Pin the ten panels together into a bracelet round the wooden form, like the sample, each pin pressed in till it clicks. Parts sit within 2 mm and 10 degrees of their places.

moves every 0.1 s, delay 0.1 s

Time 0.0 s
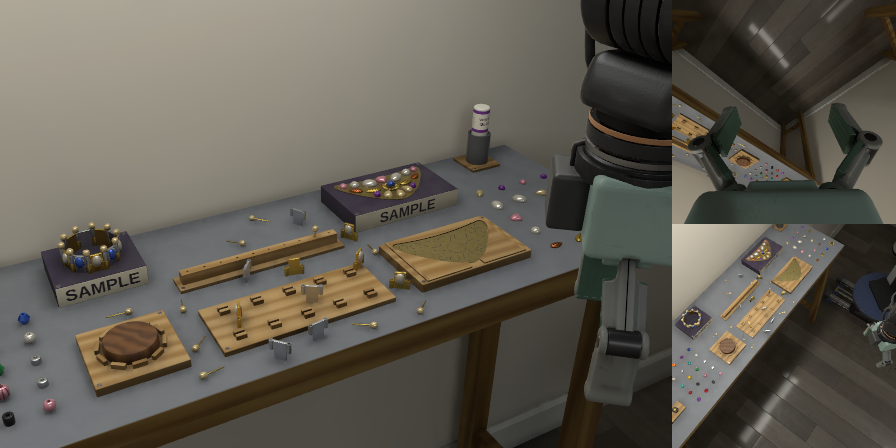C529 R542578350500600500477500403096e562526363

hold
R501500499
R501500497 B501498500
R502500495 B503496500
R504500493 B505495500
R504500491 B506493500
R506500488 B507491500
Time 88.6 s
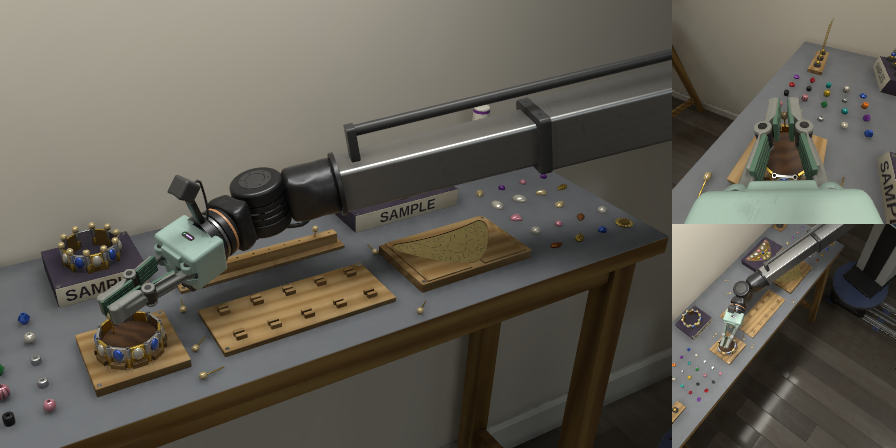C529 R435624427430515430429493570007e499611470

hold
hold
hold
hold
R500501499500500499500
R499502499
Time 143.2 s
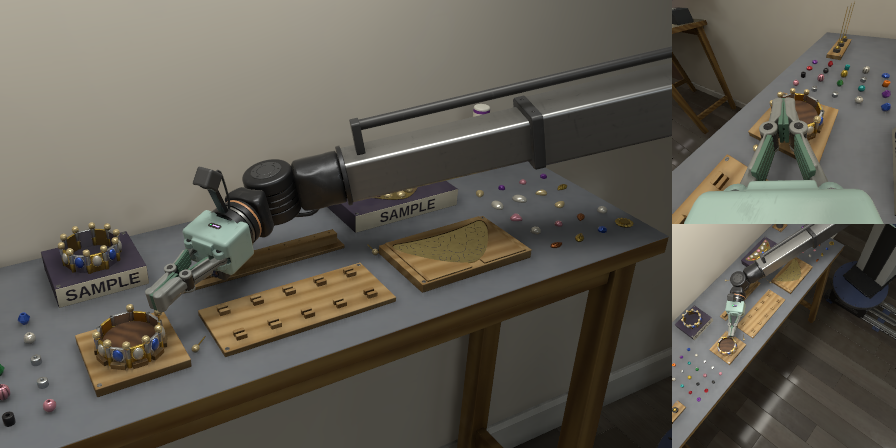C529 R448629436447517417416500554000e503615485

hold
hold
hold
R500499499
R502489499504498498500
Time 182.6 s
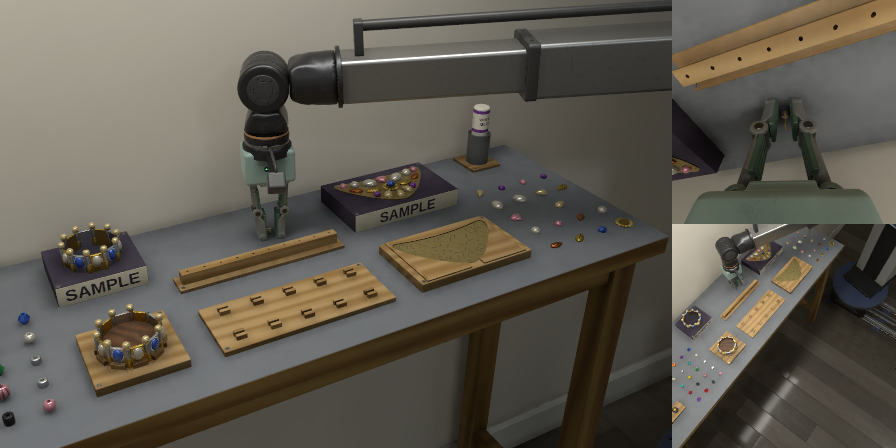C529 R476641499500600499403500477008e501583500

hold
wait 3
R499492498499500500500
R497483493497500501500
R491477474487501504500
R484477453476503508500
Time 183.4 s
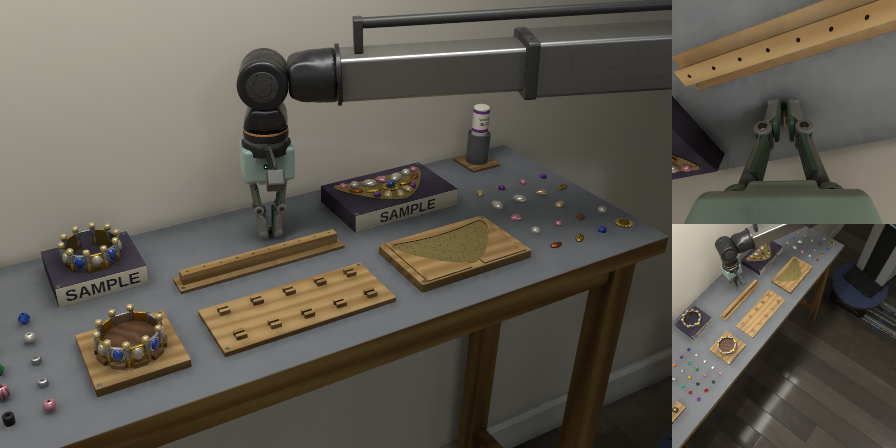C529 R475638497499600497403498477007e501579499

R479480437467505510500
R476482431463507511500
R475484429460509511500
R473485430459512511500
R472487434458515509500
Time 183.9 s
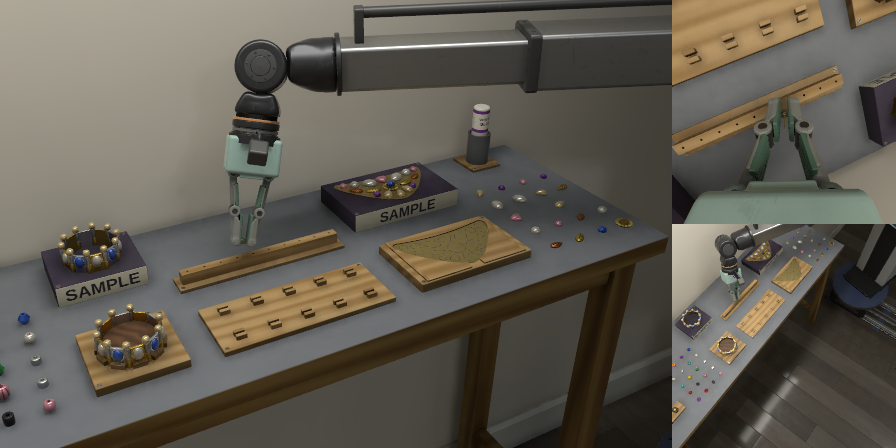C529 R466630471483586453403477492007e501581498

R471487439457518508500
R470488446457521505500
R469490454458523503500
R469491462459524501500
R469494471460524499500
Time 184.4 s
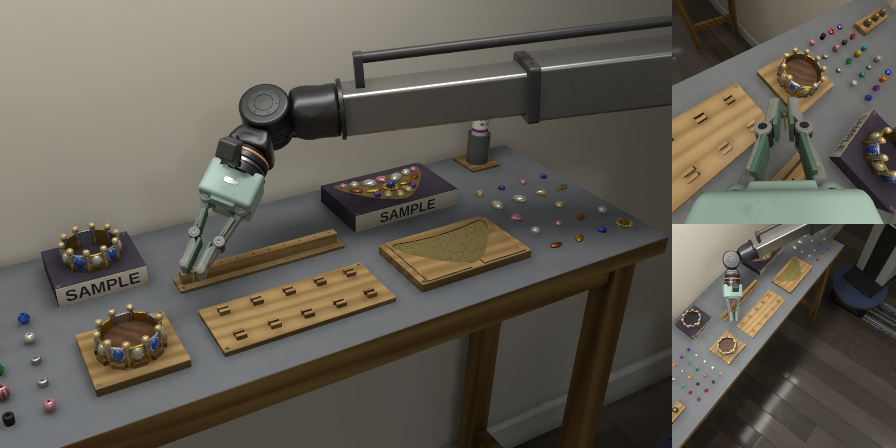C529 R454625447458544420409476534007e502599493

R474499480466522497500
R479502488473518496500
R488503494483512497500
R494502498
hold
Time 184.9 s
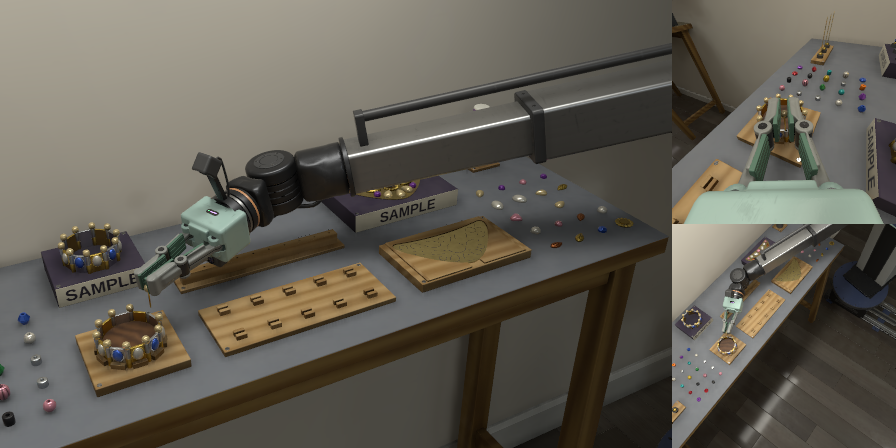C529 R444624440438513422422499562007e504612486

hold
hold
R500501500
R500502500
R500505500500500499500
R500508500
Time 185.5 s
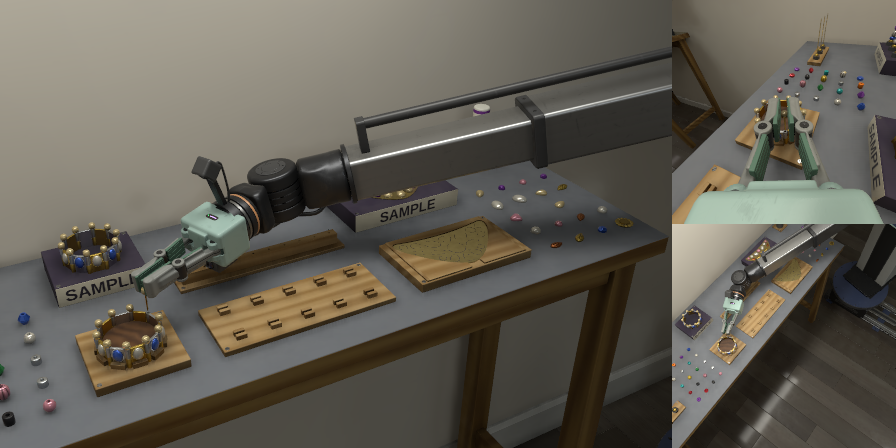C529 R444625440438512423422500563007e504613486

R500512500
R500513500
R500510500
R500506500500500500500
hold
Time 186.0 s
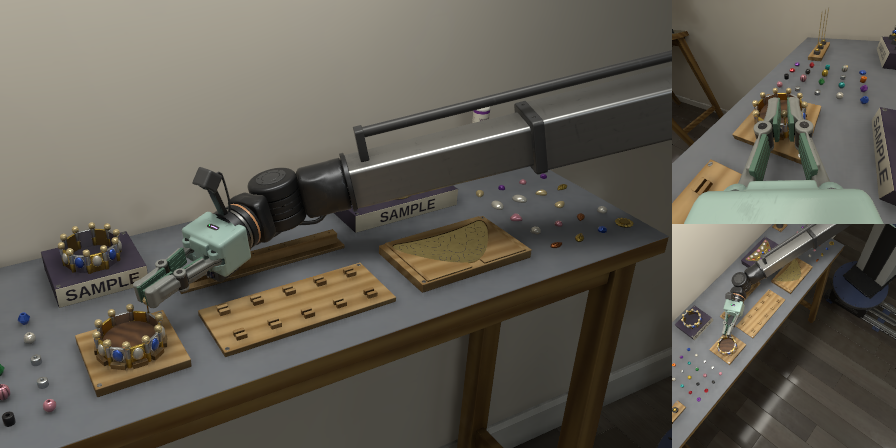C529 R444629440438512423422501563007e504617486

hold
hold
R500501500500500500510
R500501500500500500507
hold
hold
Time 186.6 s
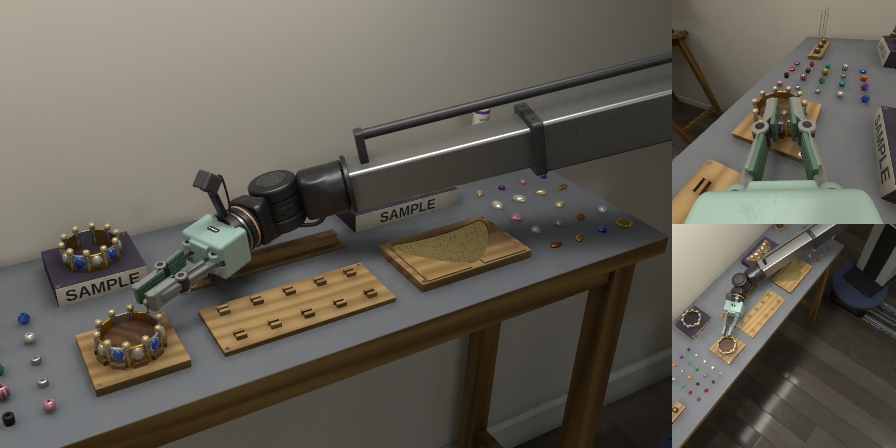C529 R444629440438512423422501563017e504617486

R500496500
R500491500
R500488499501502499500
R500491499503506498500
R500495499504507497500
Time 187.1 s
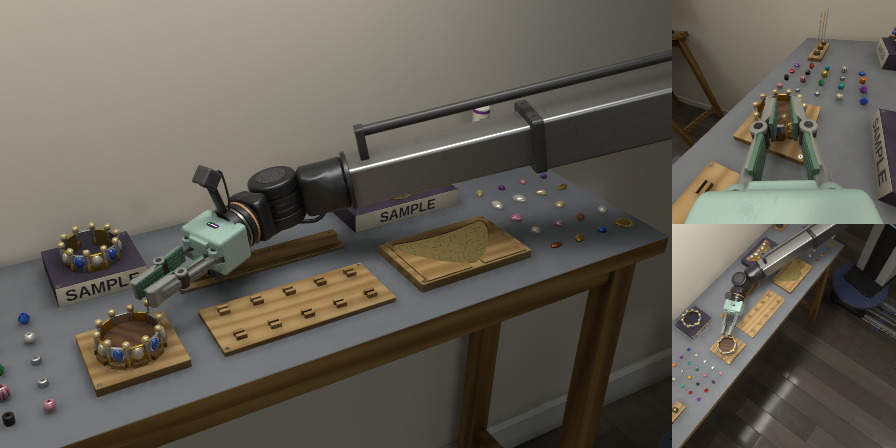C529 R444627440437513424423501564014e505614485

hold
hold
hold
R500500499500500500485
hold
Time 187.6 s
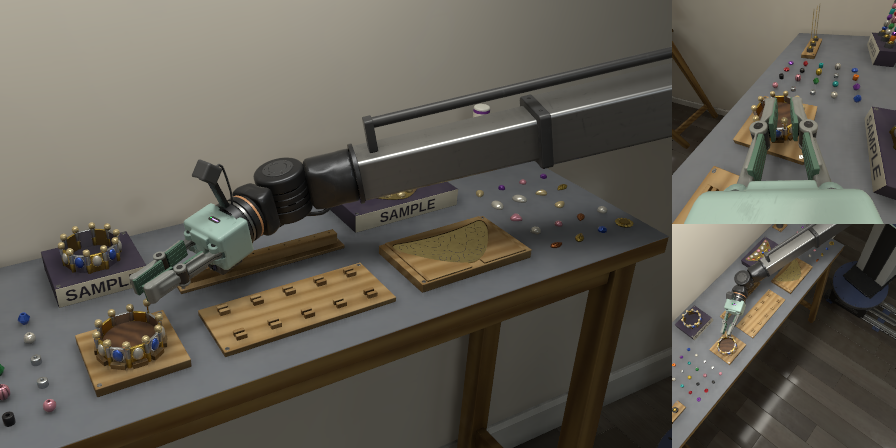C529 R444626440433517428427500568014e507611483

hold
hold
hold
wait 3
R499503500
R499507500
